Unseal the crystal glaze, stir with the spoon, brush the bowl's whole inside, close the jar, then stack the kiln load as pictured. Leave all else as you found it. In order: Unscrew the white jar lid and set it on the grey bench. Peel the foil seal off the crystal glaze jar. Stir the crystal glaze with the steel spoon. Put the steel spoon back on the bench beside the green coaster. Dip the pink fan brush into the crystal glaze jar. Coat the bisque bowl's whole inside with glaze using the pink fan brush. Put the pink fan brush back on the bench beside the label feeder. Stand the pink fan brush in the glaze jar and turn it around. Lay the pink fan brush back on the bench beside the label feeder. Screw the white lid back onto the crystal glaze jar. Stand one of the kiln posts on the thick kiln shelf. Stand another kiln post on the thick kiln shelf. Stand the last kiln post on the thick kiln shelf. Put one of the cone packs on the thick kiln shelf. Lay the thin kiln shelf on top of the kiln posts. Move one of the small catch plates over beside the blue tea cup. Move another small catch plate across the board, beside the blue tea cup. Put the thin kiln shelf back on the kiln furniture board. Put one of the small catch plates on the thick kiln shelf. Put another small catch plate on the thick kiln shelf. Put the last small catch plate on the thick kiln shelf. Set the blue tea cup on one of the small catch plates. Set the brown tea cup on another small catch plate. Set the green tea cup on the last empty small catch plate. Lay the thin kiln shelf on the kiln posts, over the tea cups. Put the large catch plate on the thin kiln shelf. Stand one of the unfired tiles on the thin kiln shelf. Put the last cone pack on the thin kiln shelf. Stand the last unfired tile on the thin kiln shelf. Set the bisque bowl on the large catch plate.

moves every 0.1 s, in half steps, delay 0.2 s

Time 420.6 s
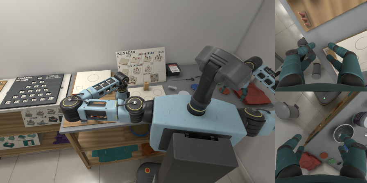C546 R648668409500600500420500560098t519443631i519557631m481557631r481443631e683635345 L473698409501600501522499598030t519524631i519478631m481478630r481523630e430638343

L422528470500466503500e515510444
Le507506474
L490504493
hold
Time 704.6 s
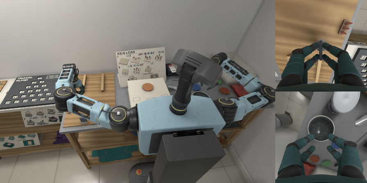C546 R625683443500600500438500578032t519476631i519524631m481524631r481476631e663642377 L402699438499600500402499480003t519508631i519489631m481490631r481509631e417633362

L633470496499544499500
L636472495500544497500
L636476495500544497500e511480523
L636480495500544497500
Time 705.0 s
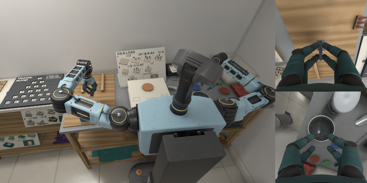C546 R625683443500600500438500578032t519476631i519524631m481524631r481476631e663642377 L429692437499600500401499511003t519508631i519489631m481490631r481509631e417632361

L636482495499544499500
L636484495499544499500
L636486495499544499500
L639488495500544497500
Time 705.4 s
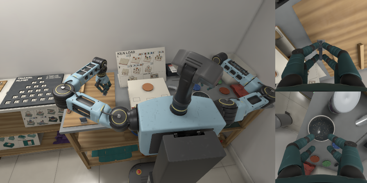C546 R625683443500600500438500578032t519476631i519524631m481524631r481476631e663642377 L450689437499600500406499534003t519508631i519489631m481490631r481509631e420628368

L637490494500544497500e546480568
L637490494500544497500e553476569
L636492495500544497500
L637494497500544497500
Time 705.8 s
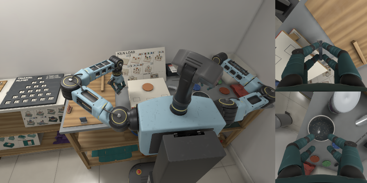C546 R625683443500600500438500578032t519476631i519524631m481524631r481476631e663642377 L475687437499600500419499558003t519508631i519489631m481490631r481509631e427624380

L639496495500546497500
L637496494500544497500
L636496495500544497500
L636498495500544497500
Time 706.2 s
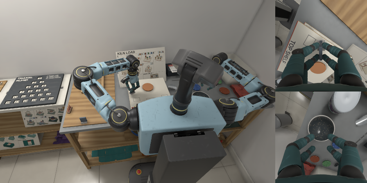C546 R625683443500600500438500578032t519476631i519524631m481524631r481476631e663642377 L499686437499600500438499578003t519508631i519489631m481490631r481509631e441622392

L637500494501544499500e608496554
L637502494501544499500
L636502495501544499500
L634506494500542497500
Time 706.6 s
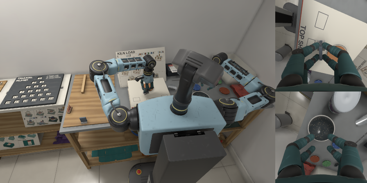C546 R625683443500600500438500578032t519476631i519524631m481524631r481476631e663642377 L524686436499600500461500592003t519508631i519489631m481490631r481509631e459621402

L620516495500532497500
L602526494501518499500
L563532495503508497500
L528534496
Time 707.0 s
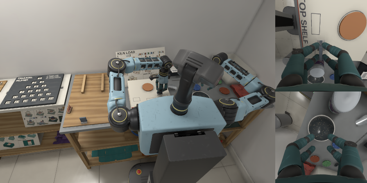C546 R625683443500600500438500578032t519476631i519524631m481524631r481476631e663642377 L547688436499600499483501599003t519508631i519489631m481490631r481509631e479624407

L505524497t500493497i500513494m500514493
hold
hold
hold
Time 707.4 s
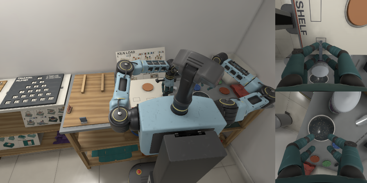C546 R625683443500600500438500578032t519476631i519524631m481524631r481476631e663642377 L553694436500600500485500599003t519509631i519489631m481490631r481509631e482627407

Lt500495498i500510496m500510496r500490496
Lt500498500i500503499m500503499r500497499
Lt500501500i500499500m500499500r500501500
Lt500503500i500497500m500497500r500503500
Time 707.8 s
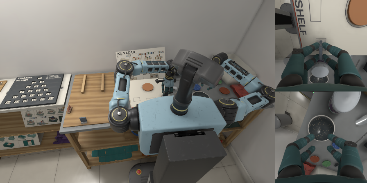C546 R625683443500600500438500578032t519476631i519524631m481524631r481476631e663642377 L553694436500600500485500599004t519509631i519489631m481490631r481510631e482627408

Lt500505500i500495500m500495500r500505500
Lt500508500i500492500m500492500r500508500
Li500495500m500494500r500506500
Lt500504500m500497500
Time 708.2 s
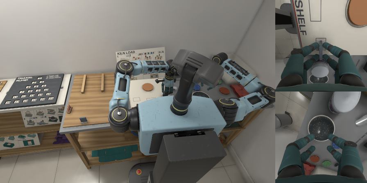C546 R625683443500600500438500578032t519476631i519524631m481524631r481476631e663642377 L553694436500600500485500599013t519514631i519485631m481485631r481514631e482627408

hold
hold
L499498499
L499486499
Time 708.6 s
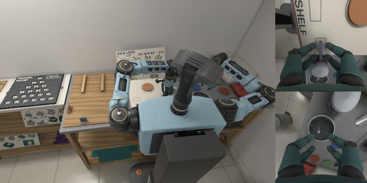C546 R625683443500600500438500578032t519476631i519524631m481524631r481476631e663642377 L553694436500600500485500599020t519518631i519482631m481482631r481518631e482627408

L497472497
L497452497
L497444497
L499456499
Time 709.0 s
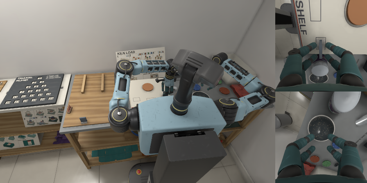C546 R625683443500600500438500578032t519476631i519524631m481524631r481476631e663642377 L553690436500600500485500599020t519518631i519482631m481482631r481518631e482625407

hold
hold
hold
hold
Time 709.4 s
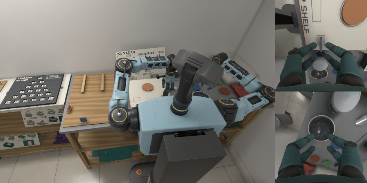C546 R625683443500600500438500578032t519476631i519524631m481524631r481476631e663642377 L553684436500600500485500599020t519518631i519482631m481482631r481518631e482623407

L498498496
hold
hold
hold
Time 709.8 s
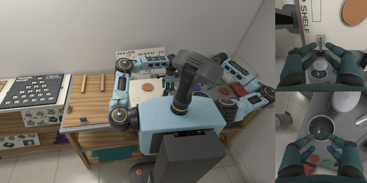C546 R625683443500600500438500578032t519476631i519524631m481524631r481476631e663642377 L553684436500600500485500599020t519518631i519482631m481482631r481518631e482623407

hold
hold
hold
hold
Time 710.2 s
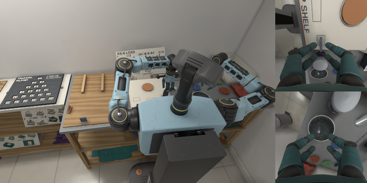C546 R625683443500600500438500578032t519476631i519524631m481524631r481476631e663642377 L553684436500600500485500599020t519518631i519482631m481482631r481518631e482623407

hold
hold
hold
hold
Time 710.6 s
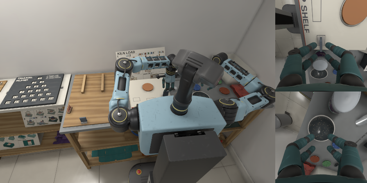C546 R625683443500600500438500578032t519476631i519524631m481524631r481476631e663642377 L553684436500600500485500599020t519518631i519482631m481482631r481518631e482623407

hold
hold
hold
hold
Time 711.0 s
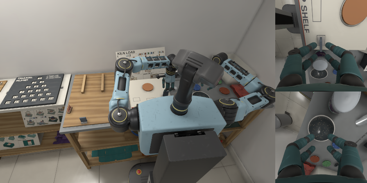C546 R625683443500600500438500578032t519476631i519524631m481524631r481476631e663642377 L553684436500600500485500599020t519518631i519482631m481482631r481518631e482623407

hold
hold
hold
hold
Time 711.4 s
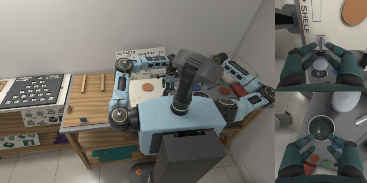C546 R625683443500600500438500578032t519476631i519524631m481524631r481476631e663642377 L553684436500600500485500599020t519518631i519482631m481482631r481518631e482623407

L449504494500490500500t500508500i500492500m500492500r500508500
L400510488500478500500
L366514485500470500500
L357516482500468500500
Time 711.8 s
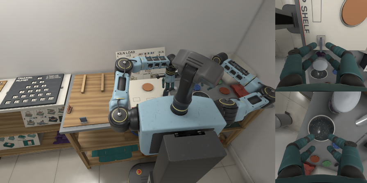C546 R626684443500600500438500578032t519476631i519524631m481524631r481476631e663642377 L549685436500600500482500598027t519522631i519479631m481479631r481521631e475622406

L359514484499468501500
L360514485499468501500
L362514484499468501500e392504444
L362516484499468501500e399504436
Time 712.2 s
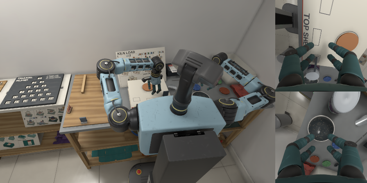C546 R625683443500600500438500578032t519476631i519524631m481524631r481476631e663642377 L521688433501600501461499592036t519526631i519474631m481474631r481526631e452622399

L359516484499468501500e405508429
L359516484499468501500
L359514484497468503500
L362514484497468503500
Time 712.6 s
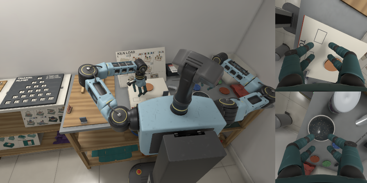C546 R625683443500600500438500578032t519476631i519524631m481524631r481476631e663642377 L499690431501600501445499584036t519526631i519474631m481474631r481526631e433624386

L362516484499468501500
L360516485499468501500
L359516484499468501500
L359516484499468501500
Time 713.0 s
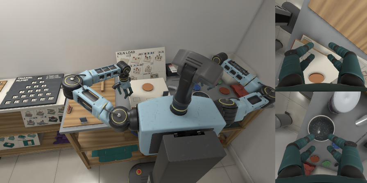C546 R625683443500600500438500578032t519476631i519524631m481524631r481476631e663642377 L474693428501600500430500571036t519526631i519474631m481474631r481526631e421629370

L360516482499468501500
L362516484500468503500
L362516484500468503500
L360514485500468503500
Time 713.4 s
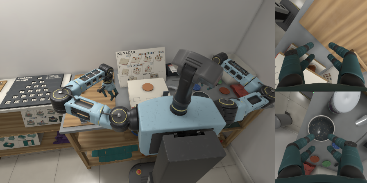C546 R625683443500600500438500578032t519476631i519524631m481524631r481476631e663642377 L449696426501600500417501556036t519526631i519474631m481474631r481526631e415634355

L360514485499468501500
L360514485499468501500
L362516484500468503500
L362516484500468503500
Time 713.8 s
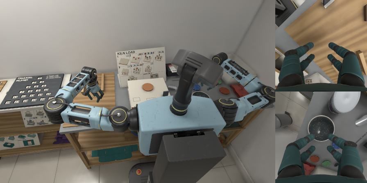C546 R625683443500600500438500578032t519476631i519524631m481524631r481476631e663642377 L424699424501600500408501539036t519526631i519474631m481474631r481526631e413637347

L362516484500468503500
Re500500503 L360514485500468503500e501492517
L360514485500468503500
L369512485500470503500
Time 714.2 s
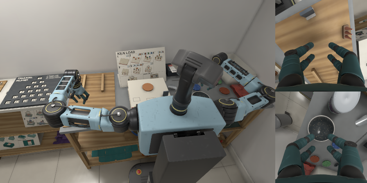C546 R625683443500600500438500578032t519476631i519524631m481524631r481476631e663642377 L399702421501600500402501520036t519526631i519474631m481474631r481526631e413638347

L410508489500480503500
L457502494502490504500
hold
hold
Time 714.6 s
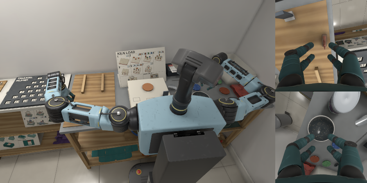C546 R625683443500600500438500578032t519476631i519524631m481524631r481476631e663642377 L379704419501600500400502504036t519526631i519474631m481474631r481526631e414637353

hold
hold
hold
hold
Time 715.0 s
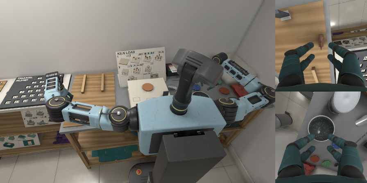C546 R625683443500600500438500578032t519476631i519524631m481524631r481476631e663642377 L378704419500600500400500503036t519526631i519474631m481474631r481526631e414637352

hold
hold
hold
hold
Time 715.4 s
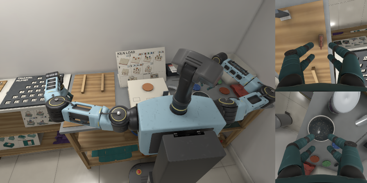C546 R625683443500600500438500578032t519476631i519524631m481524631r481476631e663642377 L378704419500600500400500503036t519526631i519474631m481474631r481526631e414637352

L499524499
L499546499
L500562500
L501566499
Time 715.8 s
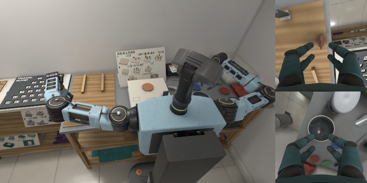C546 R625683443500600500438500578032t519476631i519524631m481524631r481476631e663642377 L378708419500600500400500503036t519526631i519474631m481474631r481526631e414638353

L501566499
L500562497
L500552497
L501540499
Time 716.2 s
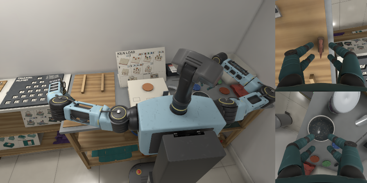C546 R625683443500600500438500578032t519476631i519524631m481524631r481476631e663642377 L378719419500600500400500503036t519526631i519474631m481474631r481526631e415640357

L501522499
hold
hold
hold
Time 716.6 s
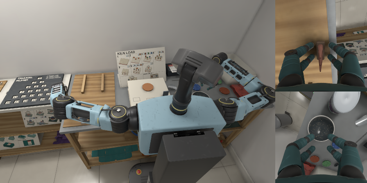C546 R625683443500600500438500578032t519476631i519524631m481524631r481476631e663642377 L378725419500600500400500503036t519526631i519474631m481474631r481526631e416642359

Lt500495500i500505500m500505500r500495500
hold
Lt500495500i500505500m500505500r500494500
Lt500495500i500505500m500506500r500494500
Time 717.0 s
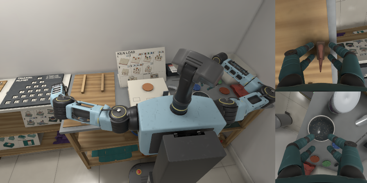C546 R625683443500600500438500578032t519476631i519524631m481524631r481476631e663642377 L378725419500600500400500503032t519524631i519475631m481476631r481525631e416642359

Lt500499500i500505500m500505500r500494500
Li500505500m500505500r500494500
Li500505500m500506500r500494500
Li500505500r500499500
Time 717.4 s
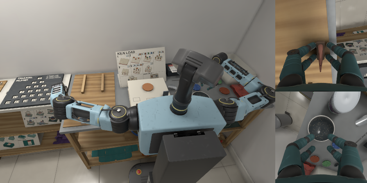C546 R625683443500600500438500578032t519476631i519524631m481524631r481476631e663642377 L378725419500600500400500503024t519521631i519481631m481481631r481518631e416642359

Li500505500m500501500
Lt500498499i500503499m500504498r500495498
L500502497t500494498i500507497m500509496r500490496
Lt500491498i500512495m500514495r500485495
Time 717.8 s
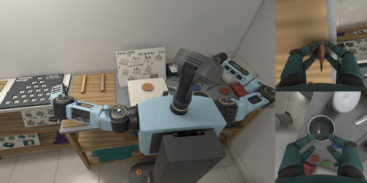C546 R625683443500600500438500578032t519476631i519524631m481524631r481476631e663642377 L378725419500600501400500503020t519521631i519485632m481483632r481519632e416642358

Lt500491497i500513494m500515494r500484494
L501492499
L501480499m500514495
L501458499t500493498
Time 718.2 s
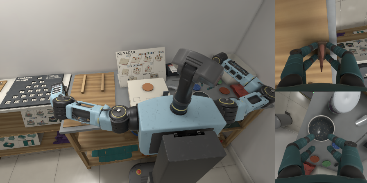C546 R625683443500600500438500578032t519476631i519524631m481524631r481476631e663642377 L378725419500600500400500503017t519519631i519485631m481484631r481517631e416642358

L501444499
L501456496
hold
hold
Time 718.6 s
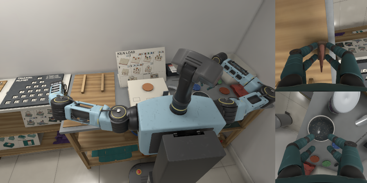C546 R625683443500600500438500578032t519476631i519524631m481524631r481476631e663642377 L378718419500600500400500503017t519519630i519485630m481484631r481517631e415640355

L501498499
hold
hold
hold
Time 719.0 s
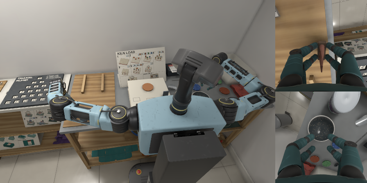C546 R625683443500600500438500578032t519476631i519524631m481524631r481476631e663642377 L378717419500600500400500503017t519519630i519485630m481484631r481517631e415640355

hold
hold
L537468501500508500500
L572440503500516500500
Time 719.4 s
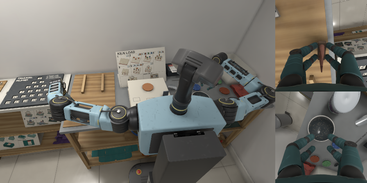C546 R625683443500600500438500578032t519476631i519524631m481524631r481476631e663642377 L378717419500600500400500503017t519519630i519485630m481484631r481517631e415640355

L604428504500524500500
L618436503500532500500
L626450503499536499500
L631460504499538499500
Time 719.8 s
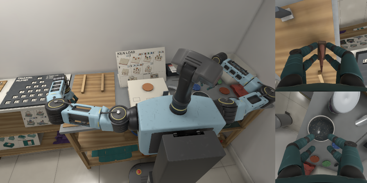C546 R625683442500600500438500578032t519476631i519524631m481524631r481476631e663642377 L391708420499600500401499514017t519519630i519486630m481484631r481517631e413638347

L632468505499538499500
L634472507500538497500
L635476505500538497500
L635478505500538497500
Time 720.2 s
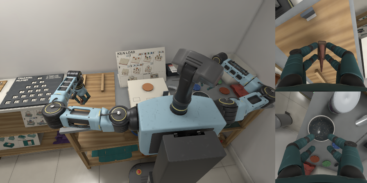C546 R625683443500600500438500578032t519476631i519524631m481524631r481476631e663642377 L414701421499600500407499536017t519519630i519486630m481484631r481517631e413638345

L636482504499538499500
L635484505499538499500e510484552
L635488505499538499500e512480559
L635488505500538497500e518480570
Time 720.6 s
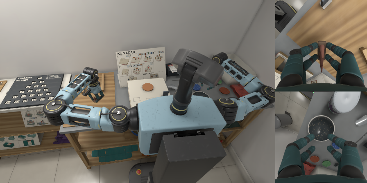C546 R625683443500600500438500578032t519476631i519524631m481524631r481476631e663642377 L441697423499600500420499560017t519519630i519486630m481484631r481517631e414636352

L636490504500538497500e526482579
L636490504500538497500e533482586
L636494504500538497500e542482591
L636494504500538497500e550482594
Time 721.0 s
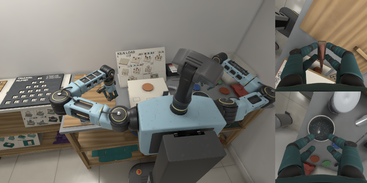C546 R625683443500600500438500578032t519476631i519524631m481524631r481476631e663642377 L462695424499600500434499575017t519519630i519486630m481484631r481517631e418632365

L636496504500538497500e562480596
L635496505500538497500e567488593
L635498505500538497500e577492591
L636500504500538497500e588492587
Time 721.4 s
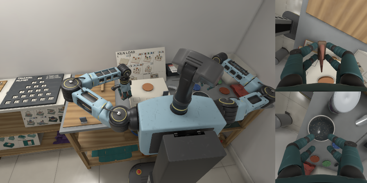C546 R625683443500600500438500578032t519476631i519524631m481524631r481476631e663642377 L487694426499600500453500588017t519519630i519486630m481484631r481517631e428629382

L636502504501538499500e598496582
L633506504501536499500e603500574
L621516503501528499500
L601526502500516497500
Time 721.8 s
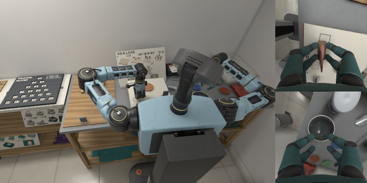C546 R625683443500600500438500578032t519476631i519524631m481524631r481476631e663642377 L511695427499600500475500597017t519519630i519486630m481484631r481517631e445628397

L562534499500508497500i500512496
L527534497
L504524498
hold
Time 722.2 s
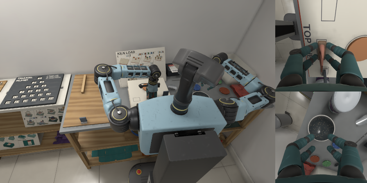C546 R626683443500600500438500578032t519476631i519524631m481524631r481476631e663642377 L527700428499600499485501599017t519519630i519485631m481484631r481517631e457631403

hold
L500500497
hold
Lt500495498i500509497m500511496r500488496
